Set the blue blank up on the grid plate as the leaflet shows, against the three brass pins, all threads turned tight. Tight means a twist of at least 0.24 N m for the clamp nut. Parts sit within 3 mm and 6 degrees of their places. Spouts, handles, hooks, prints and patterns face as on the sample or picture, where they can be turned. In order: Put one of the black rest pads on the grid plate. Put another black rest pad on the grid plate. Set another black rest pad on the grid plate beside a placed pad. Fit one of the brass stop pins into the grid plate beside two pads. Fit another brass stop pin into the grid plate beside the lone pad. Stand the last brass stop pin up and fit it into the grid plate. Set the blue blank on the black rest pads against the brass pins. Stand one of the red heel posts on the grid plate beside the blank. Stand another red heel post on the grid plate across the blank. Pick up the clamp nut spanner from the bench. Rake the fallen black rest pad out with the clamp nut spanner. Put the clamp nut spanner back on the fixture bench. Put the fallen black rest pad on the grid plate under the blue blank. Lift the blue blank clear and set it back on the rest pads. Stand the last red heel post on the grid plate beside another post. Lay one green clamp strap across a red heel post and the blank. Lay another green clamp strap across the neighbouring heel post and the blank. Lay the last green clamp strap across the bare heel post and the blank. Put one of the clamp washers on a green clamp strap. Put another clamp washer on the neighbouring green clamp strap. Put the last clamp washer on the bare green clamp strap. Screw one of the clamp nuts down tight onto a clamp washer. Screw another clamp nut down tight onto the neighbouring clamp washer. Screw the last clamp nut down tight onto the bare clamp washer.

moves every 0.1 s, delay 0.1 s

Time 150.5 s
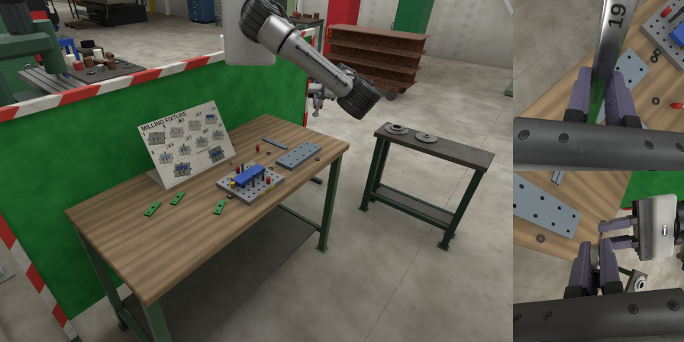C534 R571625586470572563505435576007e576584476 L574645601495565424400500507019e537580699

hold
hold
L500500500500500500517
hold
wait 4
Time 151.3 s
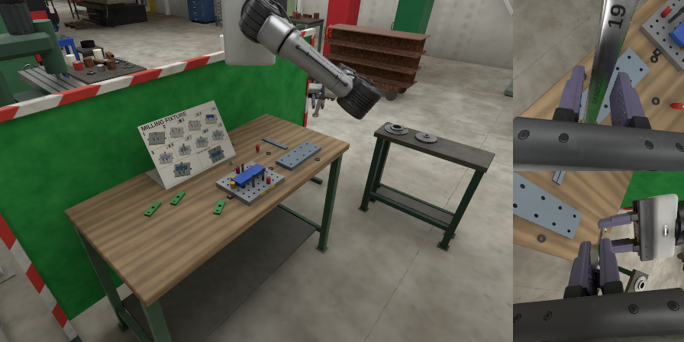C534 R571626586470572562505436577007e577584476 L574645601495565424400500507036e537580699

hold
hold
L501496505
L501490511
L502483519
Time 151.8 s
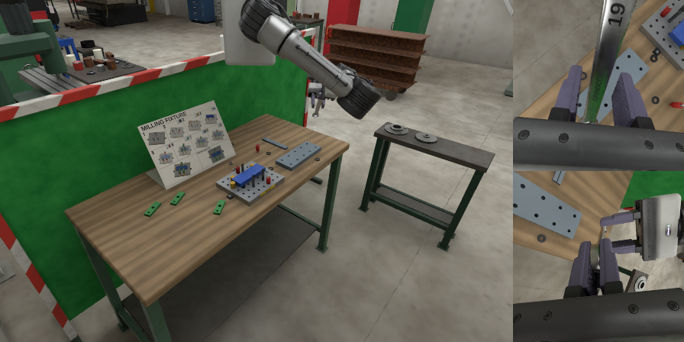C534 R571626586470572562505436577007e576584476 L574643603495565424400500507036e537578700

L502479524
L502482522
L501488514
L500494506
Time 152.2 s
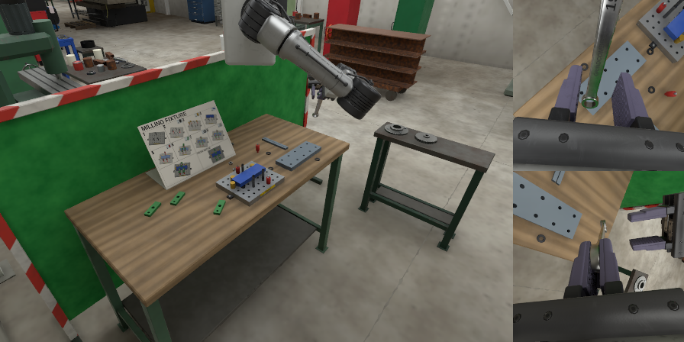C534 R571626586470572562505436577007e576584476 L575635611495565424400500507036e534569706

hold
hold
hold
B501501500
B504505500
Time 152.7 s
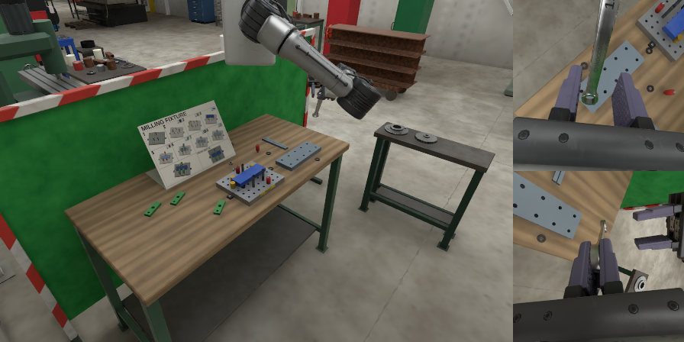C534 R572626586470572562505436577007e577584476 L574635612494565424400500507036e533568706

B508510500
B512515500
B516520500
B520525500
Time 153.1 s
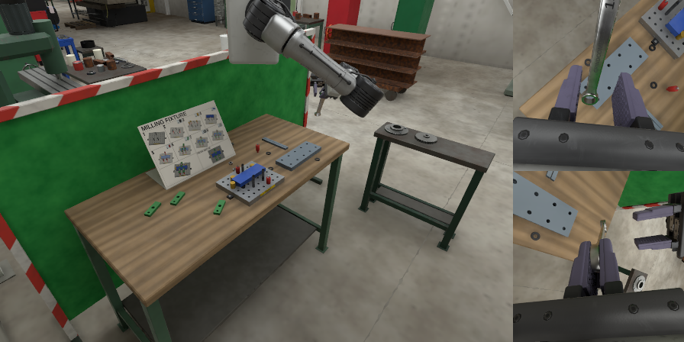C534 R577626591470572562505436577007e582584482 L580635618494565424400499507036e539568712

B523530500
B527534501
B530538501
B533542500
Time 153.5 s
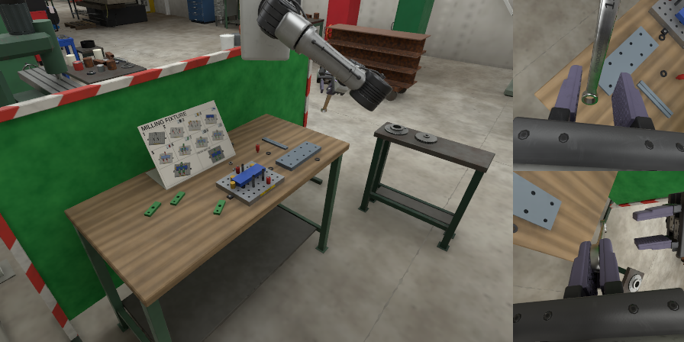C534 R589626605470572562505436577007e594584496 L592635631495565424400500507036e551568725

L500500501 B536545500
B538548501
B540550501
B542553501
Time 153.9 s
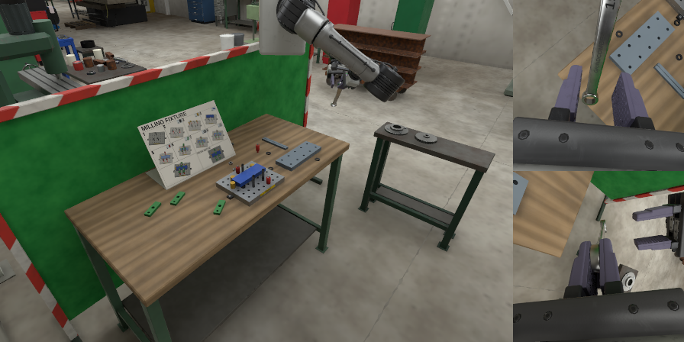C534 R607626625470572562505436577007e612584515 L610635651495565424400499507036e568569745

B544555500
B545556500
B545557501
B546557501
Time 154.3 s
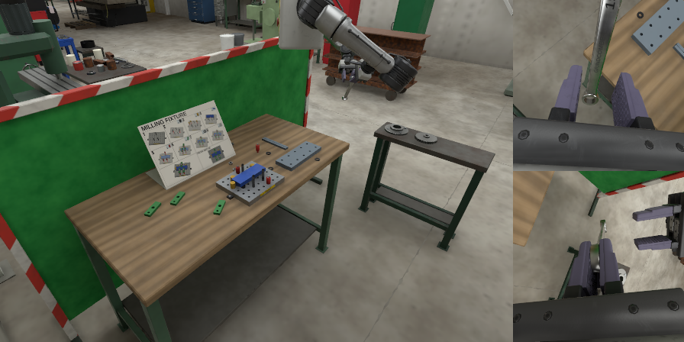C534 R627626648470572562505436577007e633584538 L630635674495565424400500506036e589569768

B546557501
B545556500
B544555500
B543554501
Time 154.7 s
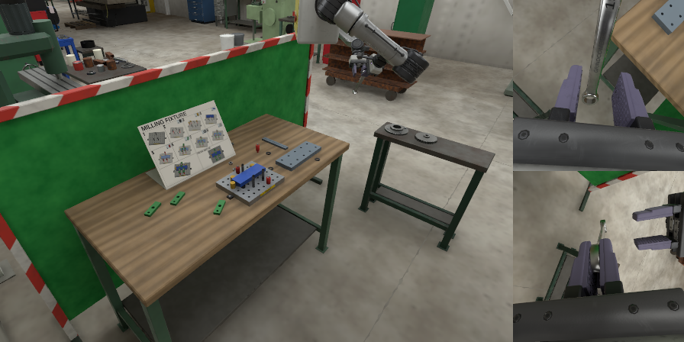C534 R649626671470572562505436577007e654584562 L652635697495565424400500506036e610569791

B542552501
B540549501
B538547500
B535544500
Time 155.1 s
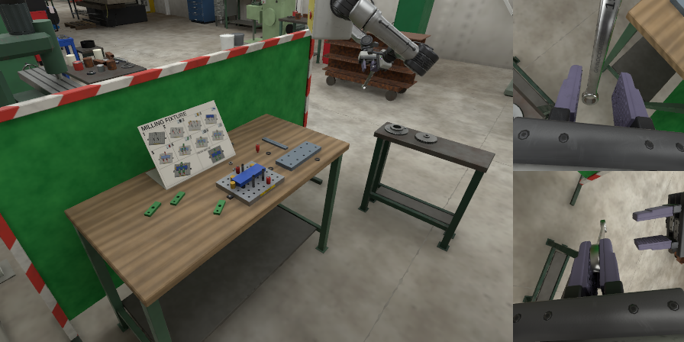C534 R668626692469572562505436577007e674584583 L671635718495565424400500506036e629569812

B532540500
B529536501
B526532501
B523528500
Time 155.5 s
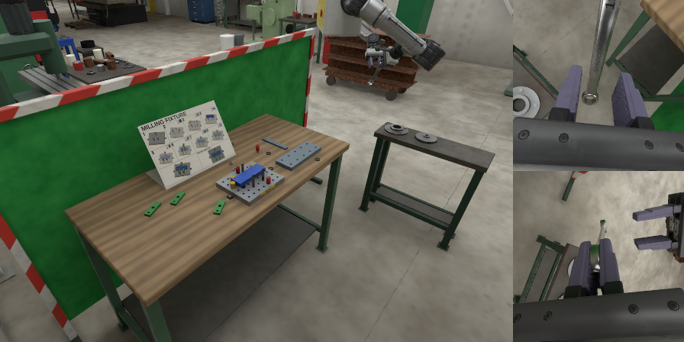C534 R682626708469572562504436577007e688584598 L684635734495565424400500506036e642569827

B519523500
B515518500
B511513500
B506508500
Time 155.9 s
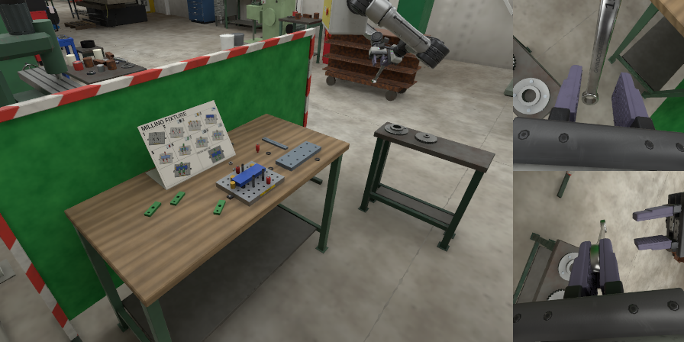C534 R689625716469572562504436577007e695584606 L692635742495565424400500506036e650569835

B502504500
B502502501
B504504503
B507509505
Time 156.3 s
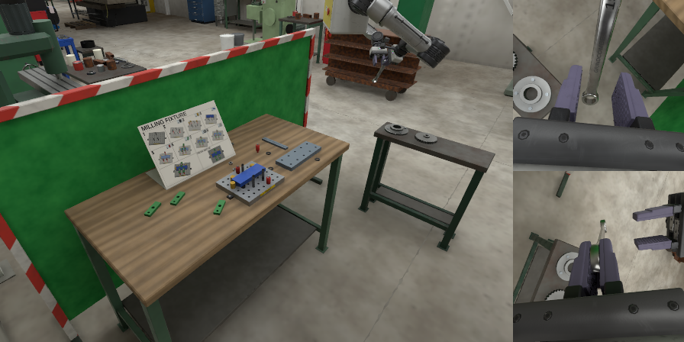C534 R690626717469572562504436577007e697584608 L693635743496565424400500506036e651569837

B510513507
B513516509
B516519510
B519522512
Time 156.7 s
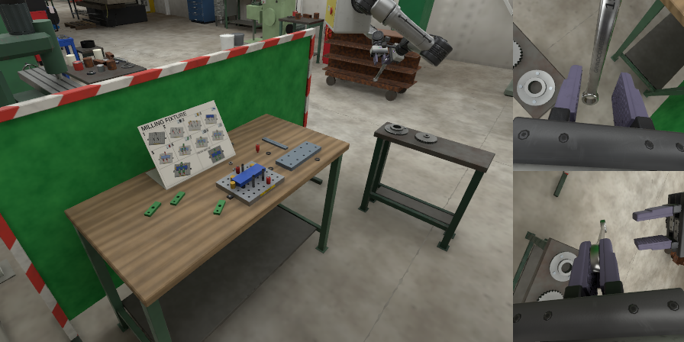C534 R695626726467572561502436577007e704584616 L697635752497565424400500503036e653569844

B522525514
B525528516
B528531518
B530534519
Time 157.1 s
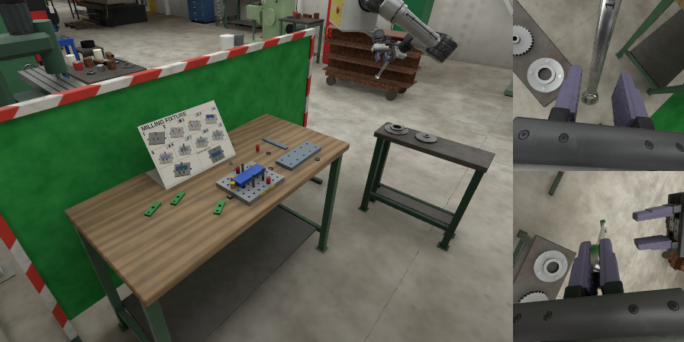C534 R705626741465572560499436577007e719584632 L706635767501565424400500498036e657569857

B533536521
B537537522
B540539523
B543541524
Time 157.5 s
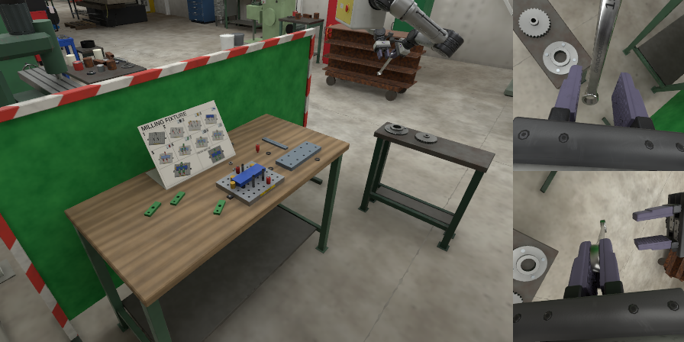C534 R718626762461572557494436577007e740584655 L717635788506565424400500492036e662569875

B546542526
B548544527
B551544528
B554544529
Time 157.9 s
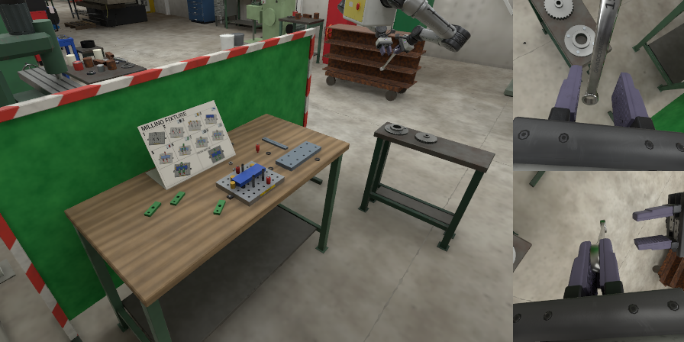C534 R734626789456572554487436576007e764584683 L731635815512565425401499484036e669569897

B556544529
B558544529
B560543530
B562542530
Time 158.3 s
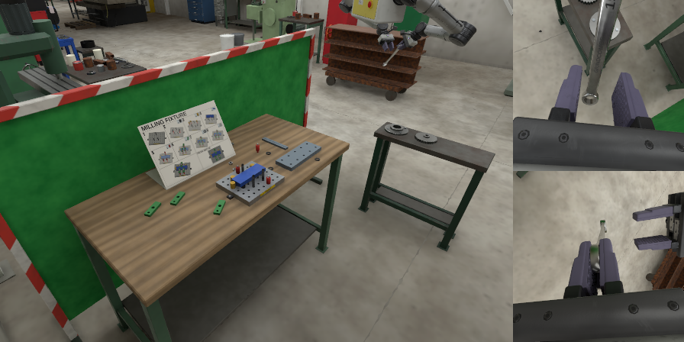C534 R751626818452572550481436574007e791584716 L746635844519565426403500475036e677569920

B563541531
B563539531
B564538530
B565536530
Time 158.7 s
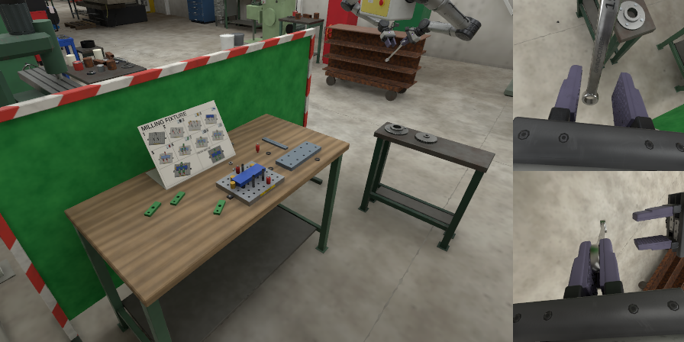C534 R769626848447572545474436572007e818584750 L761635873526565428406500466036e686569943

B565534530
B564532529
B564530528
B563527528
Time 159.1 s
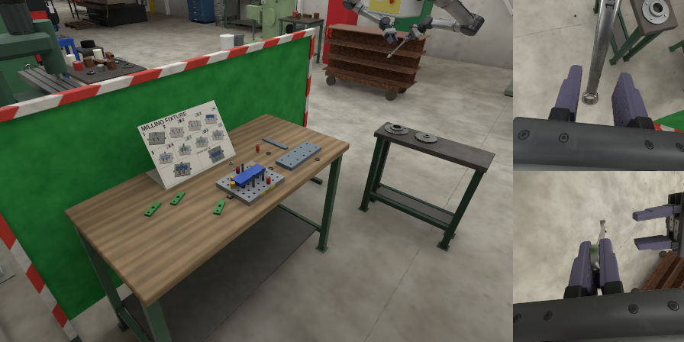C534 R785626877443572540468436570007e843584783 L775635901532565431409500458036e694569963

B561525528
B559524527
B557521525
B554518524
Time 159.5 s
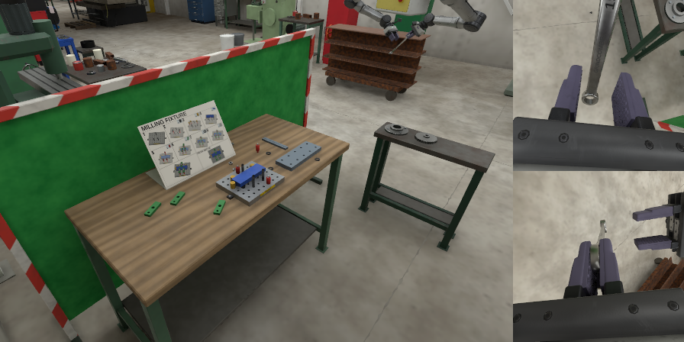C534 R799625902440572535462436567007e864584813 L788635925537565434413500451036e701569980

B551517522
B548515521
B546513520
B542511519
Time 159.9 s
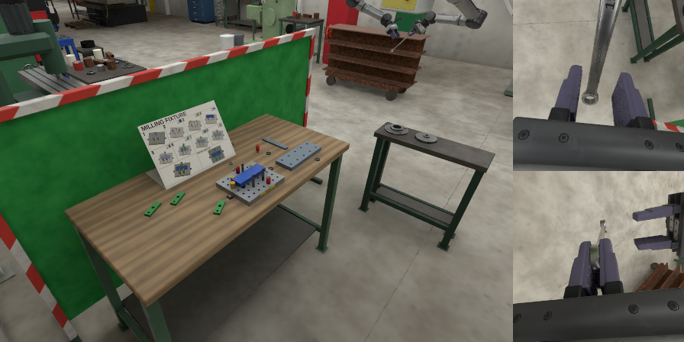C534 R811626921438572531458436564007e881584837 L797635944542565436417500445036e708569994

B538510517
B534508515
B530506513
B526506511
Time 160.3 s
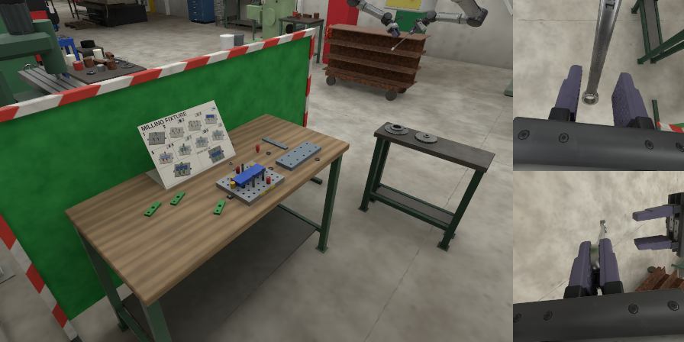C534 R818625935437572528455436562007e893584854 L804635957545565438419500441036e712569999

B522505509
B518503508
B513502506
B508502504
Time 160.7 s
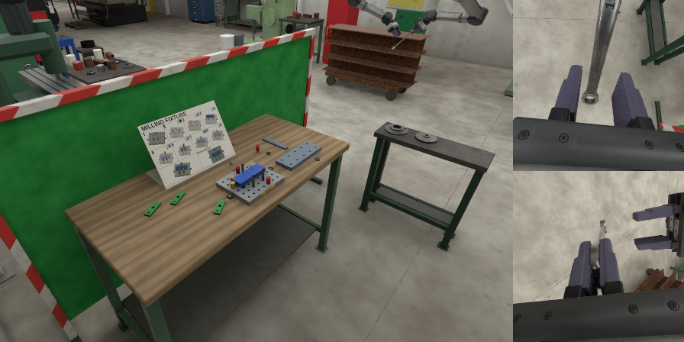C534 R822625942436572527453436561007e898584863 L807635964546565439421500439036e714569999

B504501502
hold
hold
hold
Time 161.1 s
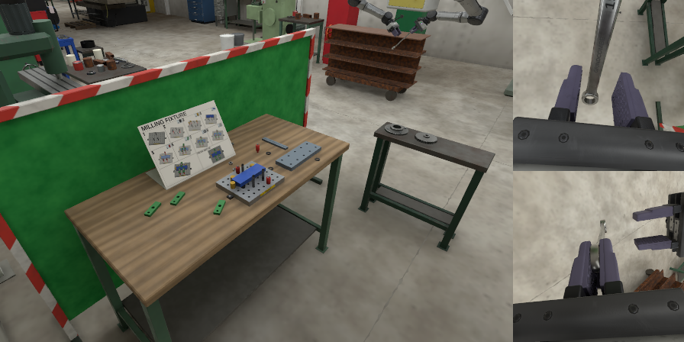C534 R823626943436572527453436561007e899584864 L807635964546565439421500439036e714569999

hold
hold
R500500500500500500500
R502502499
R508507498499501499500
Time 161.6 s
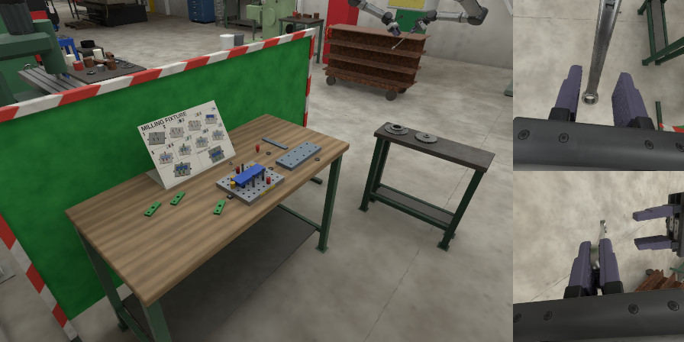C534 R822626943436572527453436561007e899584864 L807635964546565439421500439036e714569999

R514514495498502498500e500507487
R520520492498503498500e499512480
R526526487498503497500e499513474
R532533481497504496500e498513469
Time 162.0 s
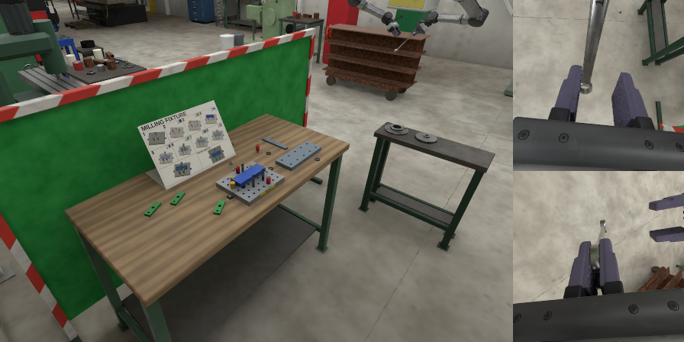C534 R829633940439575527453439564007e899588857 L807635964546565440421500439036e714569999

R535539474496504496500e497514464
R537544466495504495500e495515459
R540548457494504494500e494514454
R540551447493503494500e492512449
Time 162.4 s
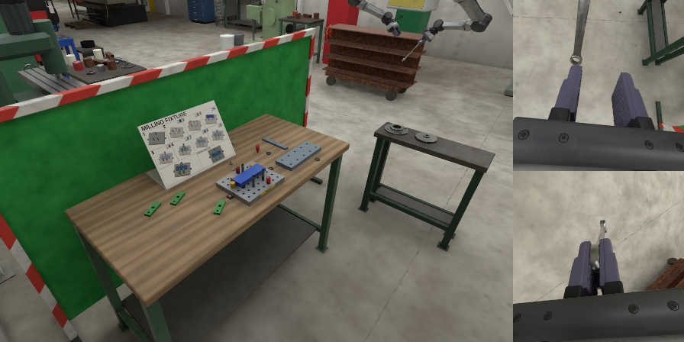C534 R845650928446581525453447571007e897594839 L807635965546565439421500439036e714569999

R540553435493502494500e489509445
R539553424493501494500e487504441
R538551413492499493500e486499439
R536547403491497492500e485494439
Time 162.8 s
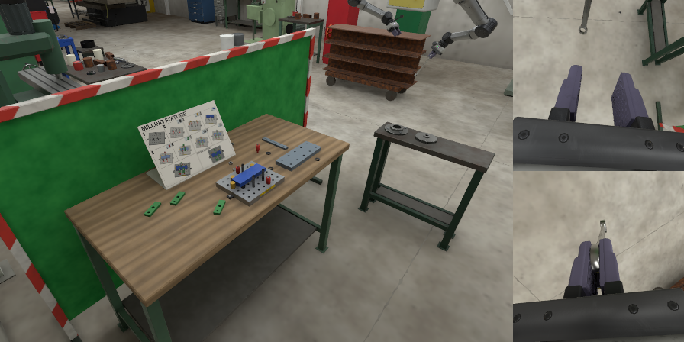C534 R862673898454587517451459577007e892597814 L807635965546565440421500439036e714569999

R534540395491495492500e484488439
R531532389492494492500e484481441
R528523386492492492500e484475444
R526514386492490492500e485470449
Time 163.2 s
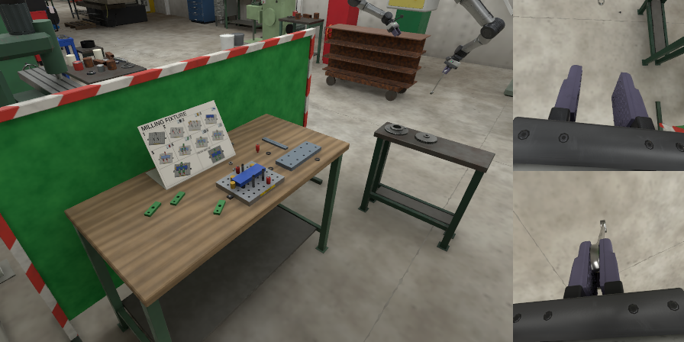C534 R876690851465594502441476577007e885589788 L807635965546565439421500439036e714568999

R524506389492490491500e487467455
R521500396493492491500e488467461
R517498405493495492500e488470468
R512498414493500492500e490475476
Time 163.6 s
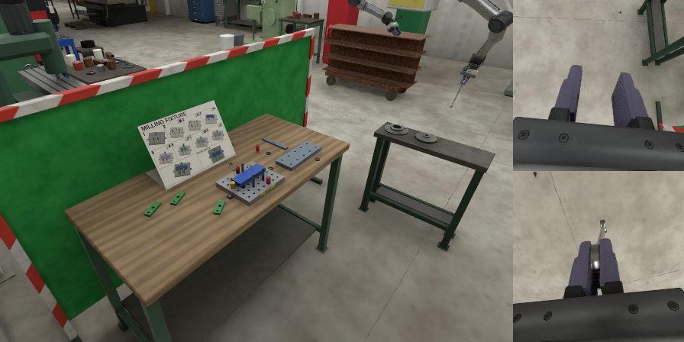C534 R886692804478597488429492570007e879575771 L807635964546565439421499439036e714569999

R507500421493505491500e490481481
R503502426493508491500e489488485
R500501429493509492500e488491487
R499498431493509493500e489492489
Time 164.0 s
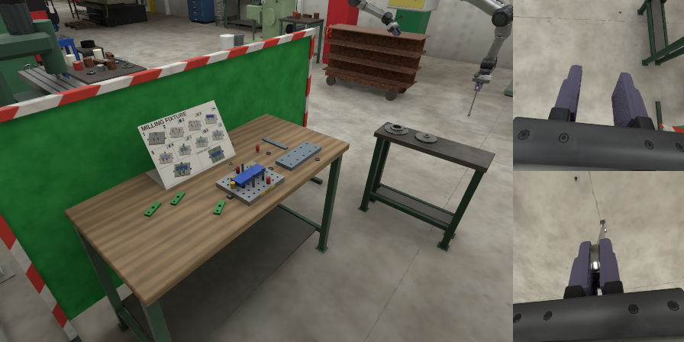C534 R889693770489597479435508575007e874569764 L807635964546565439421500439036e714569999

R499494433493508493500e490492490
R499490438493506494500e491492491
R500488443494505495500e493492492
R501486447494504495500e494493493
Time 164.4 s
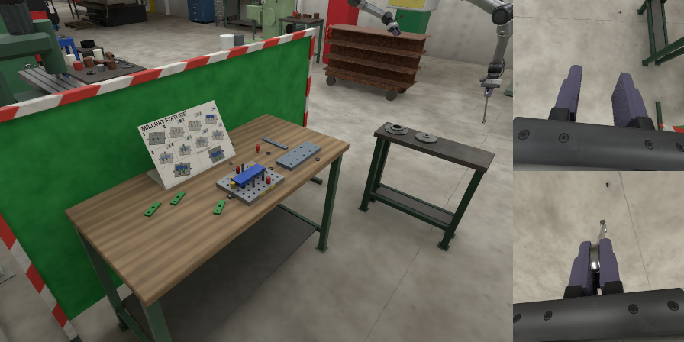C534 R888690742495596471444522580007e870566760 L807635965546565440421500439036e714569999

R501485453495503496500e495493494
R500486459496502497500e495494495
R501487465496501497500e496495496
R501488472496501497500e497495497
